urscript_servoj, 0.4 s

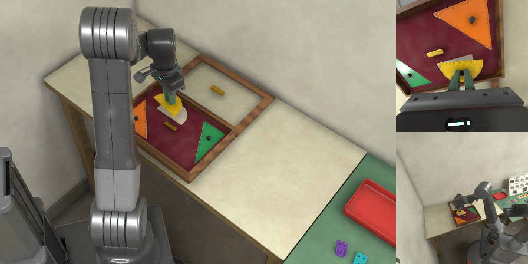R joints -73 35 92 -3 54 -129, 270 422 76, 4 -2 -100, -41 91 -4, 10. Torso joints 370. Base. Camera 109 -518 1148, 16 59 -79, 97 -25 0
servoj([-1.2697, 0.6067, 1.6038, -0.0573, 0.9376, -2.2572])
rq_move(231)
set_torso([0.370])
set_base([0.000, 0.000, 0.0000])

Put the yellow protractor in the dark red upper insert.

servoj([-1.2436, 0.6119, 1.6517, -0.0660, 0.8760, -2.4637])
rq_move(254)
set_base([0.000, 0.000, -0.0001])
